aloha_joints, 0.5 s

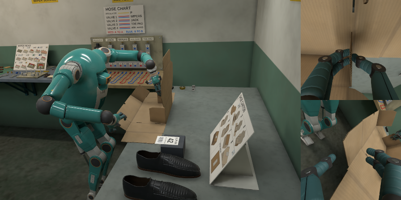R joints 13 81 -14 106 132 -65 -60, 339 -281 51, -6 81 -58, 51 53 68, 71, tips 0 -44 146, 12 44 147, -12 43 147. L joints 80 61 -61 114 64 -83 -20, 516 170 81, 31 -2 -95, 0 100 -2, 0, tips 0 8 144, 12 -7 146, -12 -5 145. Torso joints 437. Base. Camera 867 -1546 735, -23 90 -37, 97 23 -6
[1.390, 1.063, -1.063, 1.984, 1.111, -1.446, -0.345, 0.00, 0.000, 0.008, 0.144, 0.012, -0.007, 0.146, -0.012, -0.005, 0.145, 0.220, 1.407, -0.251, 1.857, 2.303, -1.138, -1.056, 0.56, 0.000, -0.044, 0.146, 0.012, 0.044, 0.147, -0.012, 0.043, 0.147, 0.437, 0.000, 0.000, 0.000]

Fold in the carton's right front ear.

[1.382, 1.055, -1.073, 1.973, 1.109, -1.439, -0.352, 0.00, 0.000, -0.012, 0.133, 0.012, 0.012, 0.137, -0.012, 0.009, 0.138, 0.373, 1.348, -0.315, 1.915, 2.249, -1.146, -0.958, 0.57, 0.000, -0.045, 0.146, 0.012, 0.044, 0.147, -0.012, 0.044, 0.147, 0.436, 0.000, 0.000, 0.000]
